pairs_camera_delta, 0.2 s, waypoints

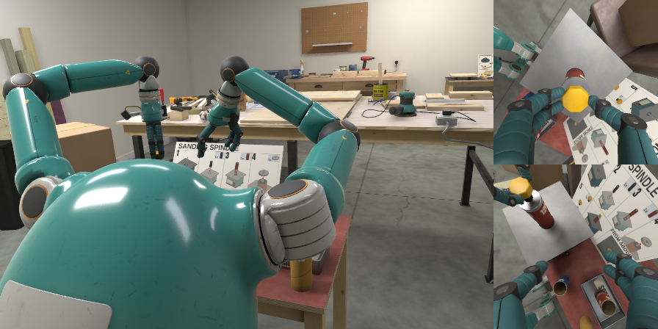R -84 -44 1053, -24 77 59, 75 -24 62, 84, tips 0 -51 145, 12 50 147, -12 50 147. L -263 -38 1107, 5 95 30, -27 -27 92, 33, tips 0 26 146, 12 -24 147, -12 -24 146. Base. Camera 1279, -6 -96 -29

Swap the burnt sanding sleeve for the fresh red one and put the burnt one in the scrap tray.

R: position x=+0 y=+0 z=+0 grip=+1 thumb thumb_x=+0 thumb_y=+0 thumb_z=+0 index index_x=+0 index_y=+1 index_z=+0 middle middle_x=+0 middle_y=+0 middle_z=+0 | L: position x=+0 y=+1 z=+0 rotation rx=+1.6 ry=+26.1 rz=+8.2 grip=-15 thumb thumb_x=+0 thumb_y=-11 thumb_z=-3 index index_x=+0 index_y=+7 index_z=-2 middle middle_x=+0 middle_y=+6 middle_z=-2 | base forward=+0 left=+0 turn_left=+0.0
